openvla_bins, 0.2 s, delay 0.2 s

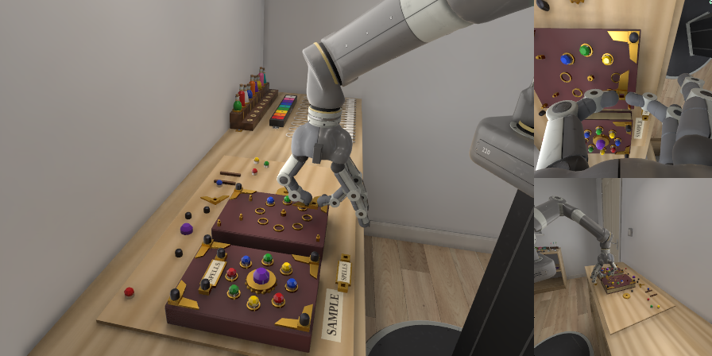R 99 51 763, -3 88 48, 97 15 -21, 10, tips 0 -19 159, 30 98 175, 0 14 161, -30 101 174. Base. Camera 502, 3 -88 -47

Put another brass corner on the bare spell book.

129 138 117 128 125 126 0 128 128 128 128 128 128 128 128 128 128 127 129 128 128 128
